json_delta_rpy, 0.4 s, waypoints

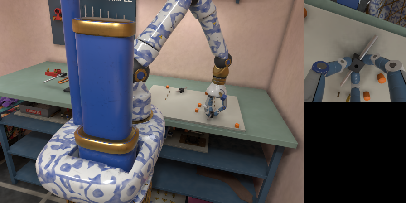R 325 -312 37, 0 1 -100, 23 97 1, 26, tips 0 -16 147, 21 12 146, -19 11 146. Base. Camera -657 -236 500, 89 20 -41, 24 -97 6

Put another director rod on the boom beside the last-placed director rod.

{"arm": {"position": {"x": 0.0, "y": 0.0, "z": 8.7}, "grip": 0.07, "thumb": {"thumb_x": 0.0, "thumb_y": 8.3, "thumb_z": -4.2}, "index": {"index_x": -12.7, "index_y": -6.5, "index_z": -5.2}, "middle": {"middle_x": 12.6, "middle_y": -6.9, "middle_z": -5.2}}, "base": {"forward": 0.0, "left": -0.1, "turn_left": 0.0}}
